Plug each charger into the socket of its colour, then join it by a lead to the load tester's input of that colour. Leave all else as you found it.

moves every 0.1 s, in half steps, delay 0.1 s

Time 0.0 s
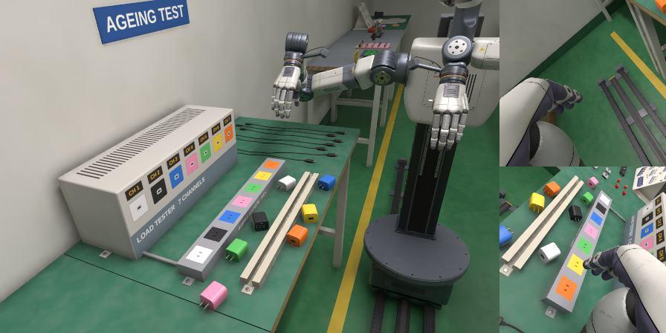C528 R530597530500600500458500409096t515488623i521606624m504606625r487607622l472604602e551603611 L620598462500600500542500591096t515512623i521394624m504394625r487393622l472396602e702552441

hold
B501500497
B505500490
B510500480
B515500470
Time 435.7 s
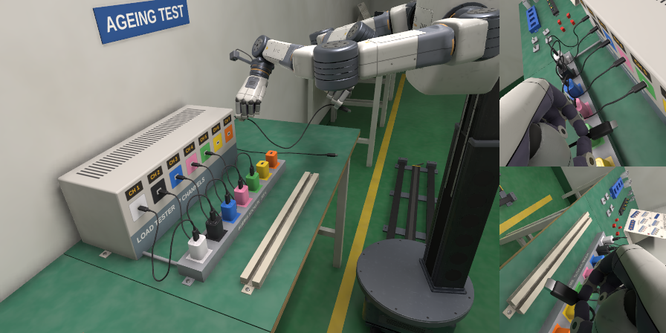C528 R559588501461591512471500404000t517537607i519551609m507545563r490544556l478542551e568556599 L490593498489599505543500590000t517465607i519451608m507454562r490456555l478458551e546543446

R460520489512500537500 L491526505502500504500
R456522488512500540500 L489532507502500504500
R455524490511500541500 L488534509
R455524490511498541500 L488536509502500504500
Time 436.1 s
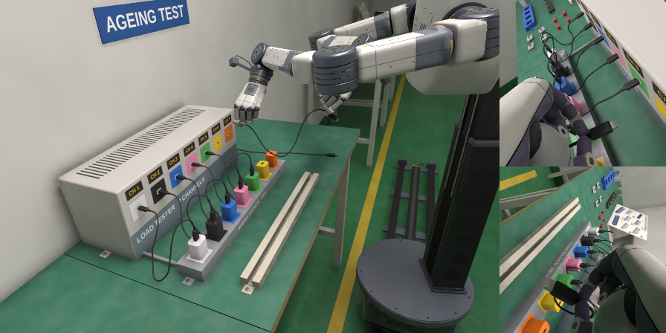C528 R550591499440578518471500404000t517537607i519551609m507545563r490544556l478542551e567557595 L488599499487599506543500590000t517465607i519451608m507454562r490456555l478458551e546546447

R455526490514498541500 L487540510502500504500
R456526488514500541500e494506472 L490540510502500504500
R456526488512500540500 L488538509502500504500
R453526489511500541500 L491536505
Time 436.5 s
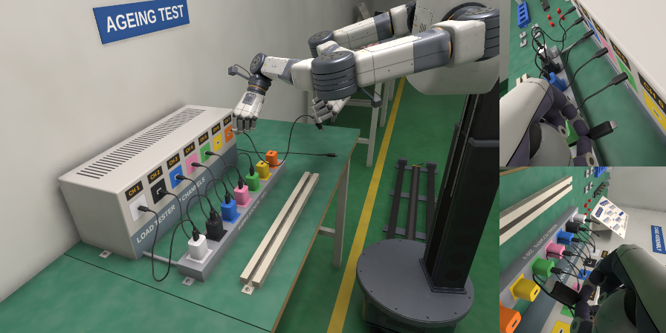C528 R541596497421557524471500404000t517537607i519551609m507545563r490544556l478542551e566559590 L486606501485599507543500590000t517465607i519451608m507454562r490456555l478458551e547550450

R452526490511500541500 L491534505500500503500
R452526490511500541500 L492532507e500510516
R452528490512500540500 L493530505
R449542493512498537500 L495526503502500501500
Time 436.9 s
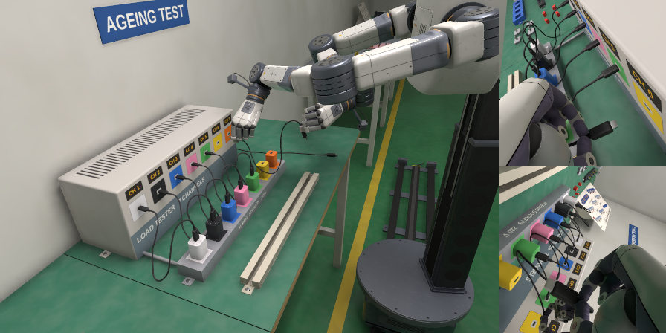C528 R531600495409531527471500404000t517537607i519551609m507545563r490544556l478542551e566562584 L484613502483598507543500590000t517465607i519451608m507454562r490456555l478458551e547553452

R447556499510498533500 L496524502
R452562506506500522500t502513493i503488491e519550495 L496520502
R465558508503500510500t502515491i503486489e520546500 L496516502
R483538509t503517489i504484487 L499510502
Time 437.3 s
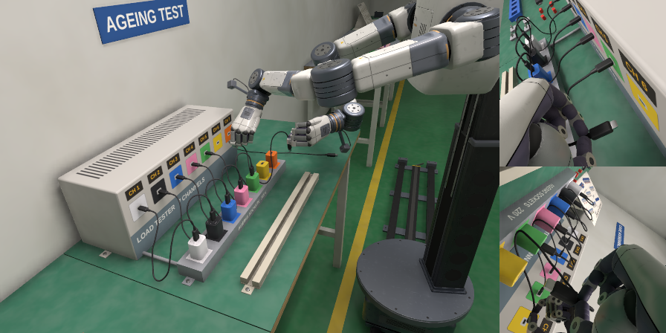C528 R521609495405512529471499404000t517537607i519551609m507545563r490544556l478542551e568568580 L483618503483598508543500591000t517465607i519451608m507454562r490456555l478458551e548555454

Rt503517490i504484488
Rt502512493i503488492m500500499l500500499
Ri503489492
hold
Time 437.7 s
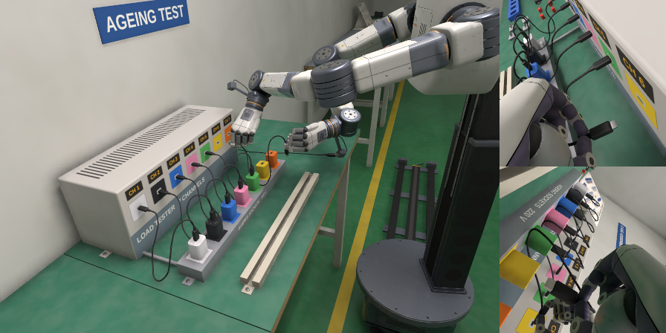C528 R520613496405512528472500404000t517537607i519551609m507545562r490544556l478542550e570572581 L483618503483598508543500590000t517465607i519451608m507454562r490456555l478458551e548556454

L493498502500498497500
L481496505499492492500
L469494507497490488500
L468494505495488486500
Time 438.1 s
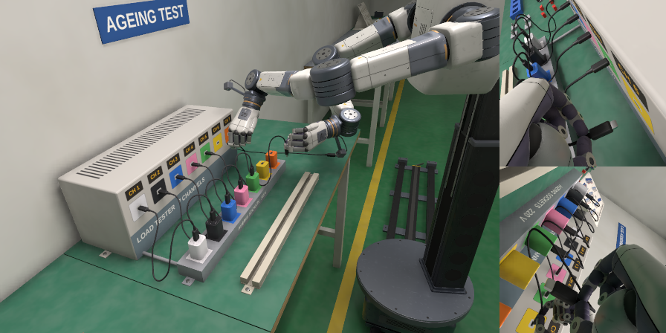C528 R520613496405512528472500404000t517537607i519551609m507545562r490544556l478542550e570572581 L481618503486599507540499592000t517465607i519451608m507454562r490456555l478458551e547555457

L472494506497492490500
L477496507499494494500
L483498505
hold
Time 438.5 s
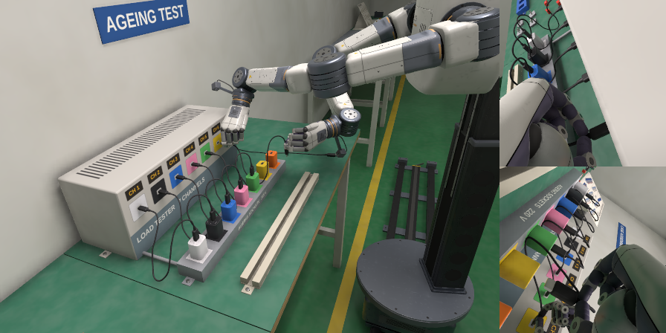C528 R520613496405512528472500404000t517537607i519551609m507545562r490544556l478542550e570572581 L476617504492600505535498594000t517465607i519451608m507454562r490456555l478458551e548554468

hold
hold
L496500502
L493500505499500502500
L492500507499502502500
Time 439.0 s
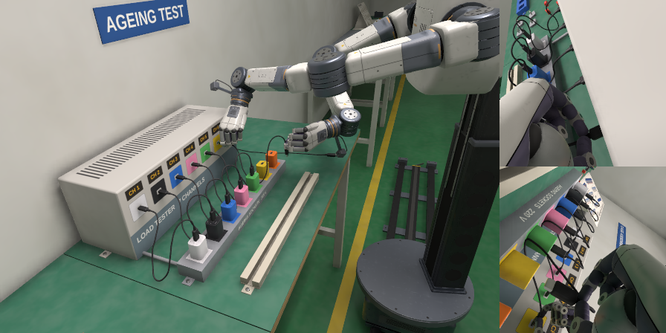C528 R520613496405512528472500404000t517537607i519551609m507545562r490544556l478542550e570572581 L475617504492600505535498594000t517465607i519451608m507454562r490456555l478458551e548554470

L489500507t502487493i503512491
L487500507500504500500t502485491i503514489
R497502500 L483502509t503482490i504516487
L479500514500504500500t503480488i504518485
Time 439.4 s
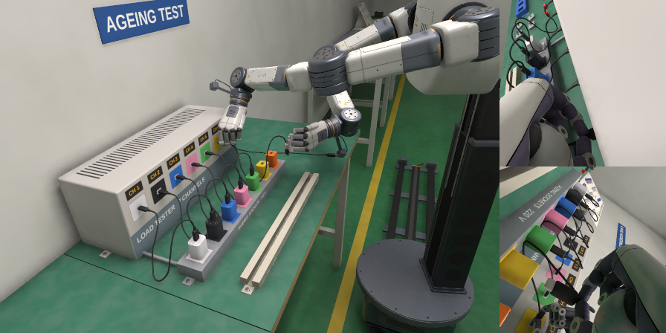C528 R520612496405512528472500404000t517537607i519551609m507545562r490544556l478542550e570572581 L474617505491600505536499593000t517465607i519451608m507454562r490456555l478458551e548554472

L478500516500504500500t504478486i505520483
Lt505477484i505521481
hold
hold
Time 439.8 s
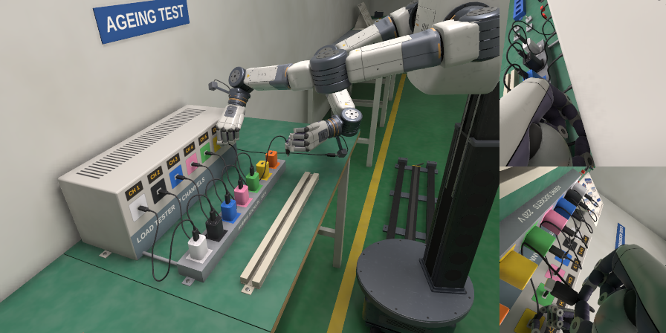C528 R521612495405511528472500404000t517537607i519551609m507545562r490544556l478542550e570572581 L473617506492600505537499593000t515464607i519450609m507454562r490456555l478458551e549554476

hold
hold
L491500505t505479486i505519483m500501501r500501501l501501501
L500500500t504489494i502507492m499499503r500500503
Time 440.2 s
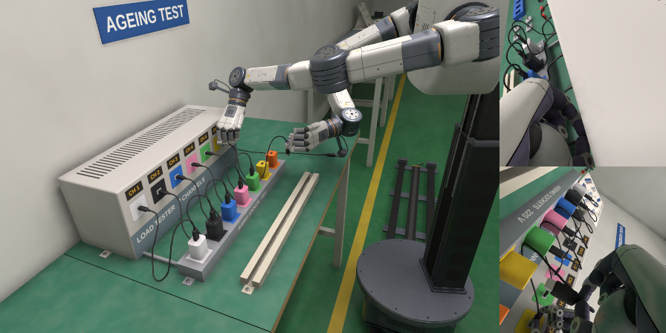C528 R520612495405511528472500404000t517537607i519551609m507545562r490544556l478542550e570572581 L473617506492600505537499593000t515464607i519450609m507454562r490456555l478458551e549554476

L503500500t502502499i499491498m499502509r500502508l501503505
Lt502507499i498485499m500501507r500502506l501502508
Lt502509501i498485500m500501505
R498498499 L501494498m500500502r500500502
